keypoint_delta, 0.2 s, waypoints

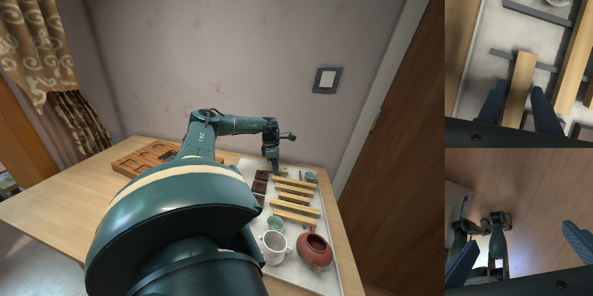R 387 155 -341, 0 100 0, 26 0 -96, 110. L 239 437 610, 28 96 -7, -28 1 -96, 34. Base. Head 75 29. Camera 1269, 0 48 88, 100 0 0

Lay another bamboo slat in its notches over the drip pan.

R500500500 L500502500 B500500500 E499500
